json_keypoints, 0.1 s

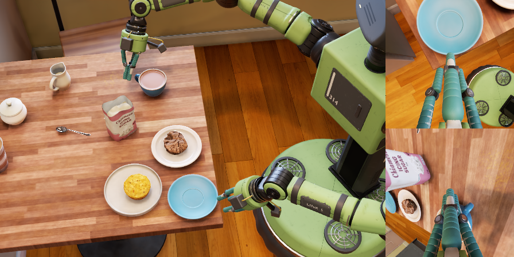R 569 -509 774, 46 34 -82, 18 -94 -29, 2. L 549 26 749, 32 -46 -83, -47 -83 28, 29. Camera 993 564 2070, -31 -49 -81, -84 54 -1
{"right": {"points": [513.7, -548.8, 872.4, 567.0, -498.2, 776.9, 570.9, -518.9, 770.6]}, "left": {"points": [510.7, 81.4, 848.9, 537.1, 5.9, 756.2, 560.1, 46.4, 742.5]}}

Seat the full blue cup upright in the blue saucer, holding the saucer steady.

{"right": {"points": [510.9, -547.3, 851.3, 564.3, -497.6, 755.5, 567.9, -516.4, 749.8]}, "left": {"points": [510.8, 81.4, 849.2, 537.2, 6.0, 756.4, 560.2, 46.5, 742.7]}}
